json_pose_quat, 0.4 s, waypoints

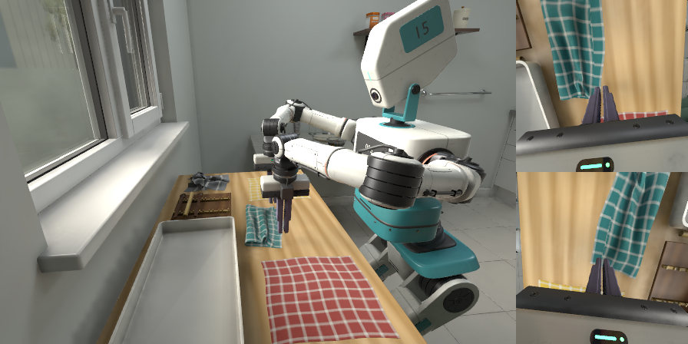R 438 -96 47, 0 9 -100, 100 1 0, 5. L 435 100 47, 0 -9 -100, -100 -1 0, 6. Base. Camera 561 803 485, -7 -94 -34, -100 8 -1
{"right": {"position": [0.438, -0.096, 0.047], "rotation": [0.033, -0.701, -0.711, -0.030], "gripper": 0.005}, "left": {"position": [0.435, 0.100, 0.047], "rotation": [0.031, 0.710, -0.702, 0.032], "gripper": 0.006}, "base": [0.000, 0.000, 0.000]}

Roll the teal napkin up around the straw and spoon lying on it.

{"right": {"rotation": [0.032, -0.701, -0.712, -0.030], "gripper": 0.007}, "left": {"rotation": [0.032, 0.710, -0.702, 0.031], "gripper": 0.010}}
